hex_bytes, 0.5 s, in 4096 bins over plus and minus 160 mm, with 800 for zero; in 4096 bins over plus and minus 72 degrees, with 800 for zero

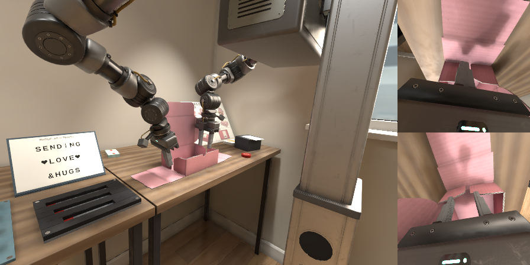R 41 223 866, -6 100 6, 74 9 -66, 46. L -99 246 659, 19 94 27, -70 -7 71, 0. Base. Camera 299, 1 19 98, 100 -5 0

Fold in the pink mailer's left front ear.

8008008008008008008E3BC48226298CD89EC15FFF800800800
